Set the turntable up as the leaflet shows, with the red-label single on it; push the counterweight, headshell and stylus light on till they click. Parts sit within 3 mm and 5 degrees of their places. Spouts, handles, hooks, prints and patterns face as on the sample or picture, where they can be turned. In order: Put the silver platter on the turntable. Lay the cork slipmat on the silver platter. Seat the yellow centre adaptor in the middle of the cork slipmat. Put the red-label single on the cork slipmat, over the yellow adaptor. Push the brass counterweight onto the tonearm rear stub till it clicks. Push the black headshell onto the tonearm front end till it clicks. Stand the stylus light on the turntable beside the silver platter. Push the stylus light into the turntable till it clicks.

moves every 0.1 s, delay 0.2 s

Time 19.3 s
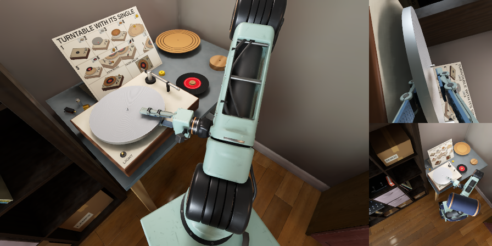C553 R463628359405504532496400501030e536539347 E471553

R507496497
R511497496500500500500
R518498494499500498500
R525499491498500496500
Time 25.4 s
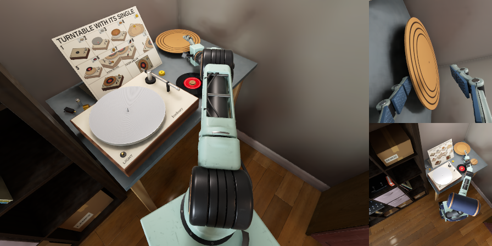C553 R503637501463517591494402516086e522578363 E471553

R500497500
R501495497500500500460
R501496497500500500466
R502498498
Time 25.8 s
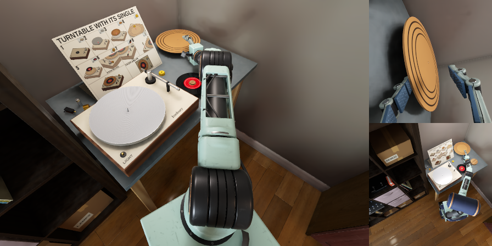C553 R502637501464517592494402516067e522578363 E471553

hold
hold
R500500500500500500479
hold
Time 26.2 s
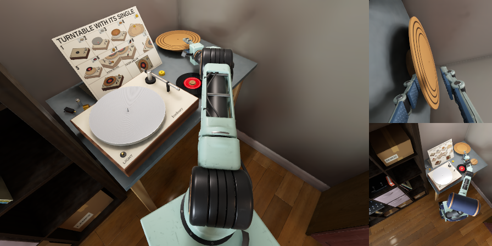C553 R503636501464517592494402517045e522577363 E471553

hold
hold
R500500500500500500476
hold
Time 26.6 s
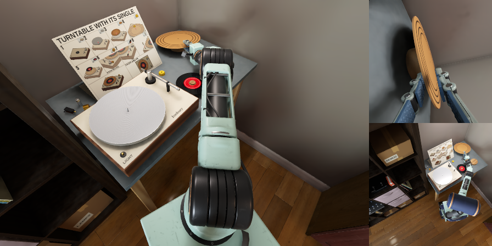C553 R503636501464517592494402517024e522577363 E471553

R499500501
hold
hold
hold
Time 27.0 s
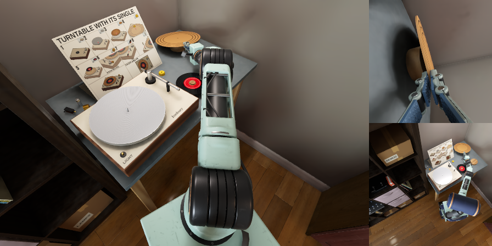C553 R503636501464518592494402517003e522577363 E471553

R500494500502500501500
R500486500503500501500
R500473495504502502500
R499463488504504502500
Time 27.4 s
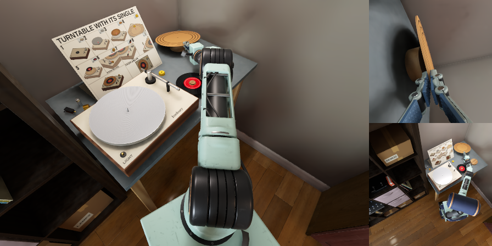C553 R503634501464516592495401515003e522576363 E471553

R495462475502506501500
R493465464501507501500
R492471455501507501500
R493477452501506501500
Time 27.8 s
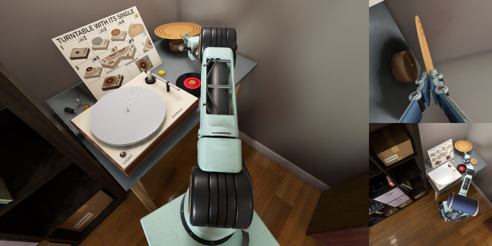C553 R501619491472512595498401512003e518554358 E471553

R492481450502505500500
R492484449502503500500e492464477
R491487449501502501500e496468477
R491489449501500501500
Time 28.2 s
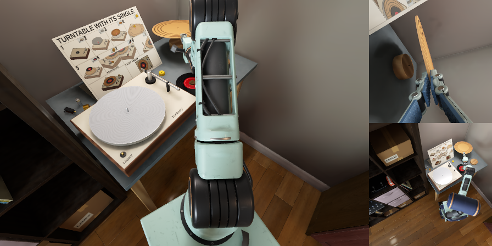C553 R498610469480510597500401510003e513534347 E471553

R490491448501498500500
R490492447502495500500
R490493447502492501500
R490495449502489501500
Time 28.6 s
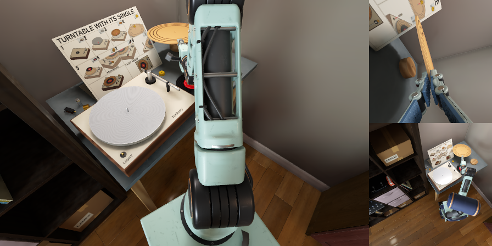C553 R493606446478509597500400509003e511523337 E471553

R490496452502485501500
R492498457502482501500
R494501463502481501500
R496502466501481501500
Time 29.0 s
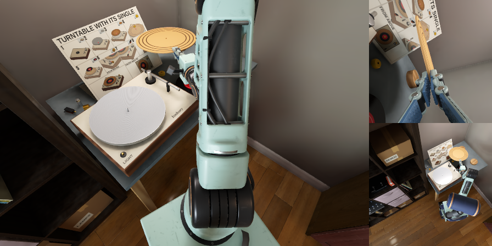C553 R489604425458506591499400507003e516518332 E471553

R497504466501480500500
R498505465501480500500
R498507463501481501500
R498508461501481501500
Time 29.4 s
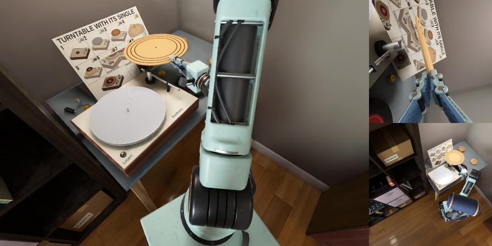C553 R488605410434505575497400504003e523519332 E471553

R497509459501481501500
R495511457501480501500
R494513455501480501500
R492516453500480501500
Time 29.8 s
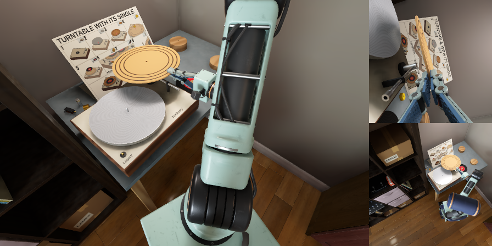C553 R486609393416504554497400502003e528523336 E471553

R490518453500482501500
R488519455500483501500
R489519460500486501500
R490517468500489500500
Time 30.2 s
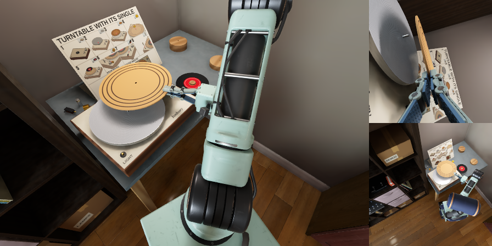C553 R482616373405503530498400501003e531530341 E471553

R492514476500491500500
R494510484500493500500
R496506491
R497503494500498500500
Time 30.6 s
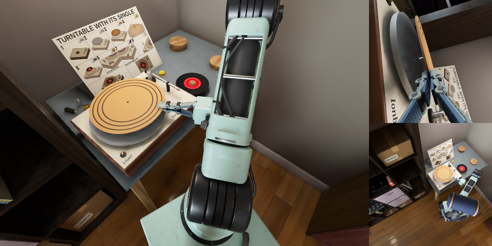C553 R478622362402502517497400500003e531535345 E471553

R499501497
hold
R500500500500500501500
R500500500
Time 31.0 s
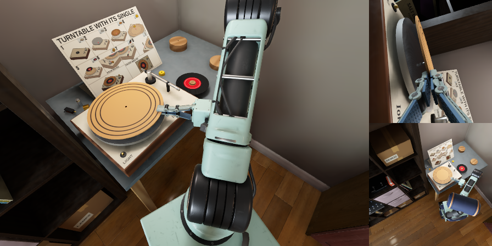C553 R478623361401503515497400500003e531535346 E471553

hold
R501501500
R501503500501500501500
R501504500
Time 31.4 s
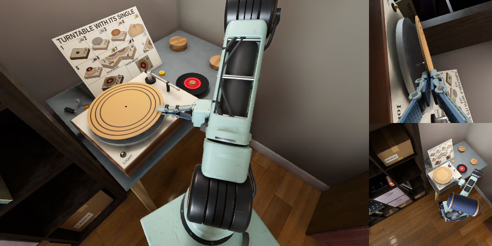C553 R478623361401502515498400500003e531536346 E471553

R500504500
R500504499499501499500
R500504500
R500503500500500499500
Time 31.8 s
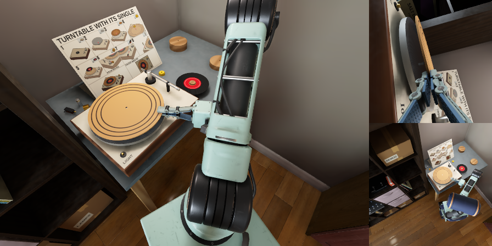C553 R478625361401502516497400500003e532537347 E471553

hold
R500501500
hold
hold
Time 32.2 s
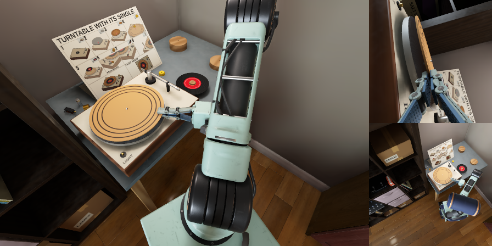C553 R478626361401504516496400500003e532538347 E471553

hold
R500498500500500500510
R500497500
R500496499500500499500
R500497499499500498500
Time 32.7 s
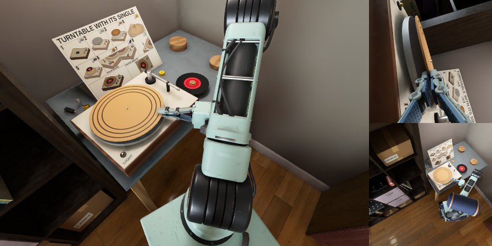C553 R478626361401504516496400500012e532537347 E471553

R501498500499500498500
R502499500500500498500
R503500500500500497500
R504500499499500495500
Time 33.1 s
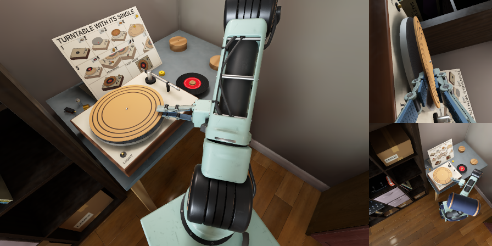C553 R478625361401507516493400501016e531534345 E471553

R506500498499500493500
R510501498499500492500
R517499498499500493500
R522496497499500495500
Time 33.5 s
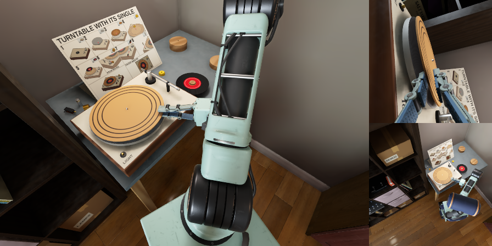C553 R481625360402515516485401502016e529529341 E471553

R521494497
R516495498
R510496499
R505497499
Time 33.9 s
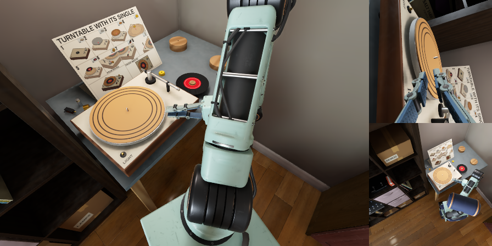C553 R489623359404521516479402503016e531525337 E471553

hold
R501500500
hold
hold
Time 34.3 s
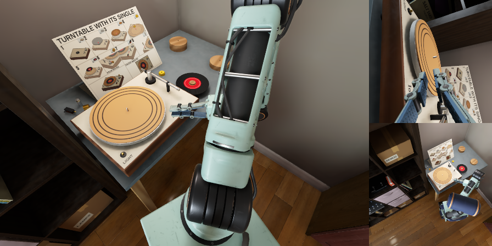C553 R491622359404521516479402503016e532525337 E471553

R502495503498502499500
R504489507495504499500
R503483517491508500500
R500479530487512500500
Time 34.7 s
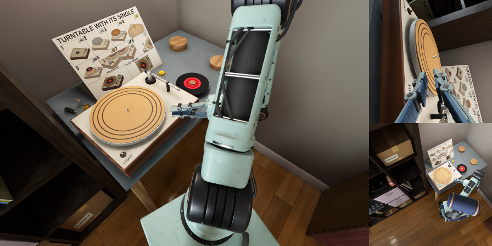C553 R492621359404522517478403506016e531522334 E471553

R495480541484514499500
R491483548482516499540
R488489551482517499540
R487492552482518499540
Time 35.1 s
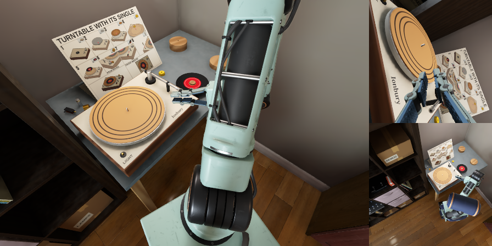C553 R491612374408528528481406530016e524515326 E471553

R487496551482518499533
R487498552482518499500
R486501552482517499500
R486504552482517499500
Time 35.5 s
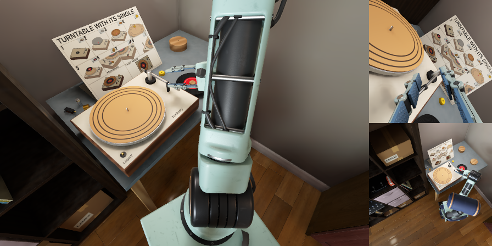C553 R486609396417539541491419558056e516511323 E471553

R485507551482518499500
R485509551482518499500
R485512551482518498500
R485516550482517498500
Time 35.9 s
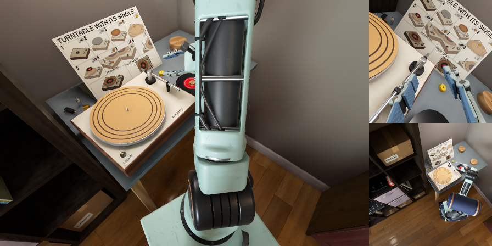C553 R479611418429552548508439578057e509514327 E471553

R485520548482517499500
R486524546483517499500
R487529544482518498500
R488534539482517498500
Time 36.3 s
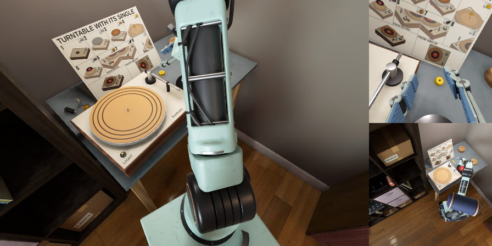C553 R473617440441566547528462588057e500524337 E471553

R490539533483517498500
R493541526485516499500
R494539517487513499500
R497536510488511499500
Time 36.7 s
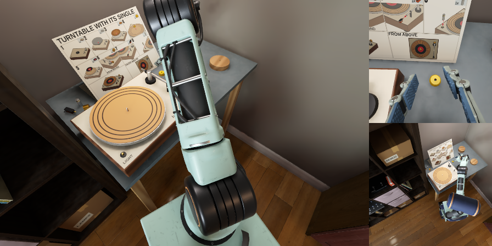C553 R468632455453579540549486586057e491544349 E471553

R499527505492509499500
R500519502495506500500
R500511501497503500500
R501507501498502500500
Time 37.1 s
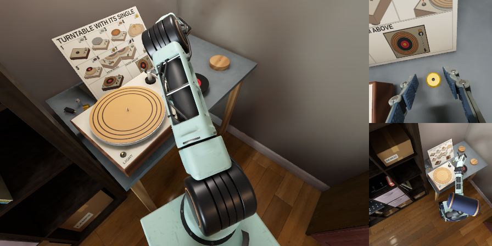C553 R467645460460585533562499579057e488557355 E471553

hold
hold
hold
hold
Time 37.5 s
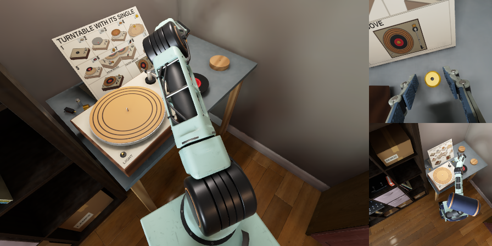C553 R467648460460586532564501577057e488558355 E471553

R500503500
R500507501
R500509501
R500509500
R500506500
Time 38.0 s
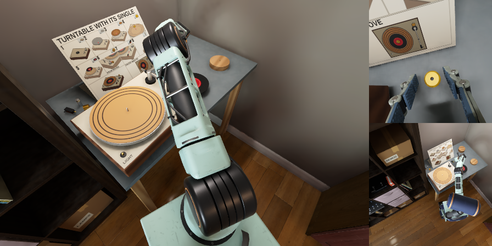C553 R467650460460586532564501577057e488560356 E471553

R500503500
R500501500
hold
hold
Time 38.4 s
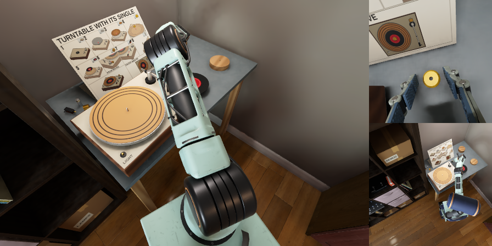C553 R467652460460586532564501577057e488561356 E471553

R500500500500500499473
hold
R500500500500500500500
R500500500
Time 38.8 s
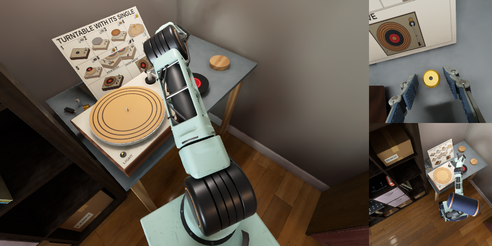C553 R467652460461586532564500577050e488561356 E471553

hold
hold
hold
R500500500500500500493
R500500500500500500504
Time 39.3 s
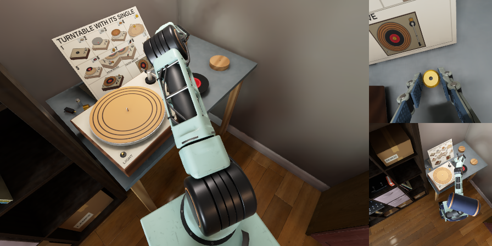C553 R467652460461586532564500577036e488561356 E471553

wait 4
R500494500
R500486500500498500500
R499475498500493500500
R499467495500489500500
R498460489500485500500
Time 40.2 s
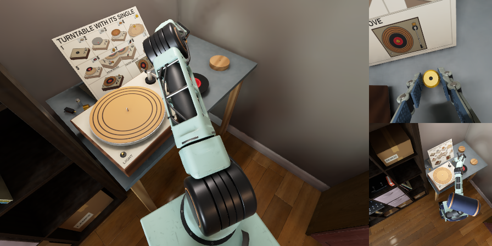C553 R467646460459586531560500580036e489558356 E471553

R496456483499482500500
R493459475499482500500
R492463468499482500500
R489466462500483500500
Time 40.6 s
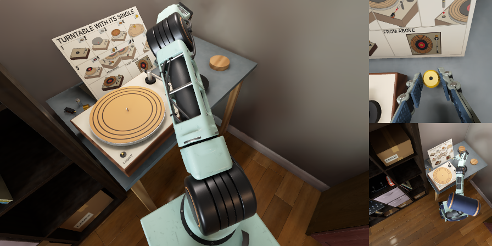C553 R465628452453586520539500592036e491550353 E471553

R489470458499484500500
R488476454499485500500
R488481453499486500500
R487484451499487500500e497469473
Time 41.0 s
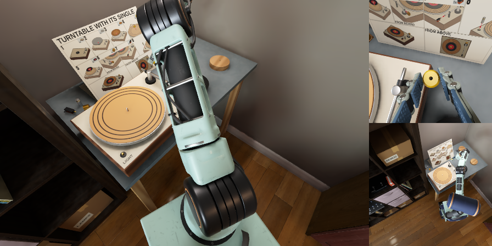C553 R461615435450586509516499599036e489536343 E471553

R487487449499488500500e498469470
R487490449499490500500e498471468
R486493449499492500500
R487496449499494499500
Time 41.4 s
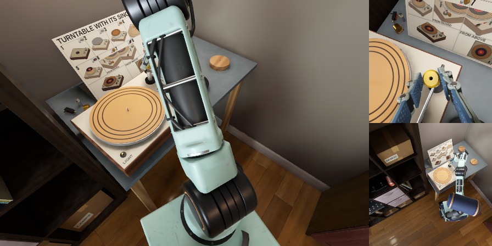C553 R455609413449586500499499600036e488522330 E471553

R487499448499495499500
R487501448499496500500
R487504451499497500500
R488507453
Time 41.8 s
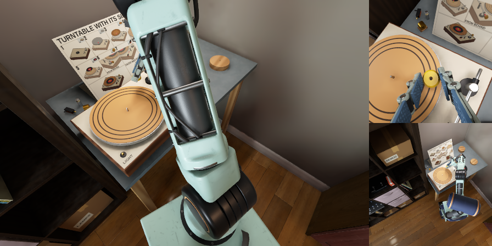C553 R449608391449586497492499600036e488511314 E471553

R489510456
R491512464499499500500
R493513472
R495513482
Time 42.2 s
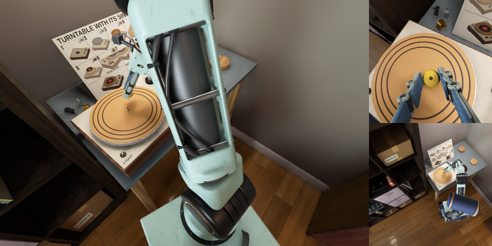C553 R444612372449586495490499600036e491505303 E471553

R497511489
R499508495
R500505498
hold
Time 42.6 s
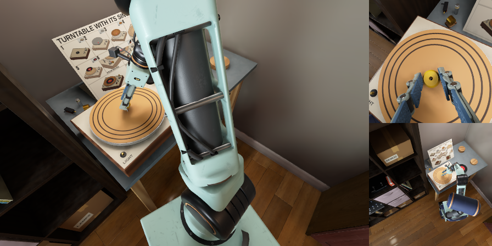C553 R442617366449586495490500599033e491504302 E471553

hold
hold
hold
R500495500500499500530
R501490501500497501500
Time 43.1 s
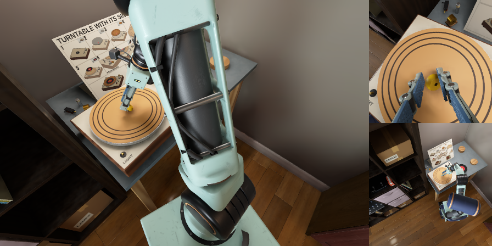C553 R442618366449586495490500599030e491505302 E471553

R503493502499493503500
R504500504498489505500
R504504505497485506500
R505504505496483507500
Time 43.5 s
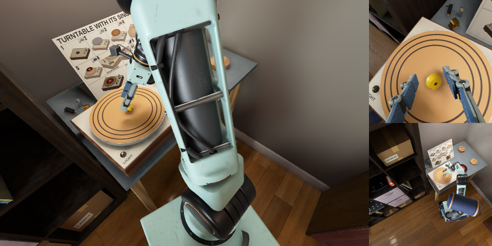C553 R444616367447584488480501598060e491506305 E471553

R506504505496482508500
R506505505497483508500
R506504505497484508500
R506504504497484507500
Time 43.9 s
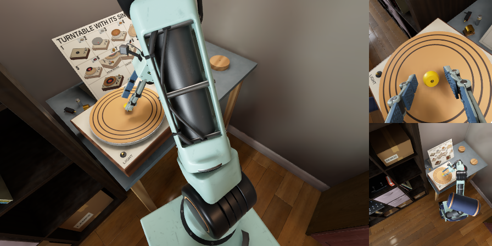C553 R446617369444577470455502589060e489513319 E471553

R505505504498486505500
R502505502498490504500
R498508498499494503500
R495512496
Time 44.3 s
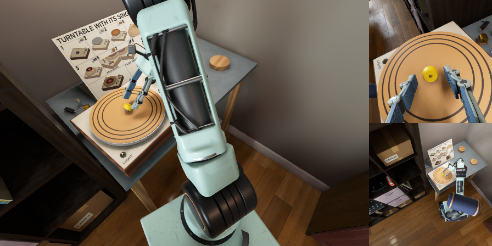C553 R448619371445571456438500578060e488521329 E471553

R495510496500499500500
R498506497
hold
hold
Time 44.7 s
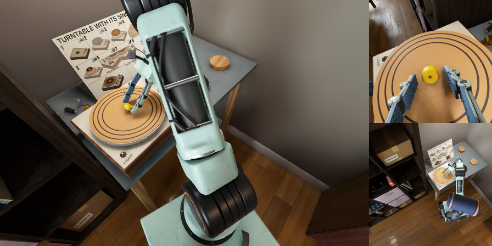C553 R446623370445570454435500576060e487523331 E471553

R500500500500500500466
hold
hold
hold
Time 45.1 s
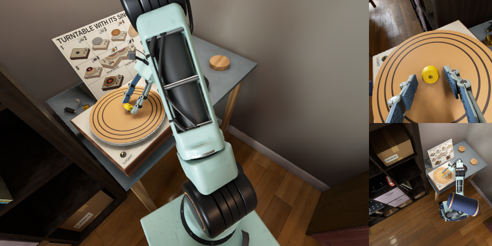C553 R446623369445570454435500576051e487523331 E471553

hold
hold
hold
hold
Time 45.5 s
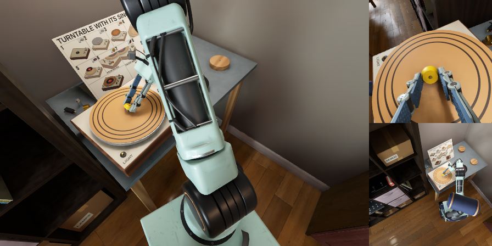C553 R446623369445570454435500576035e487523331 E471553

R499494500
R499490500501500499500
R499491499504500495500
R498496498507500492500
R497499498510500489500
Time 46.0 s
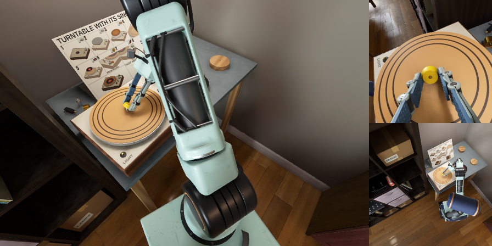C553 R446621369447571455435500576035e486520328 E471553

R497499498511500487500
R497499497512500486500
R496499498512500486500
R497499498512500486500
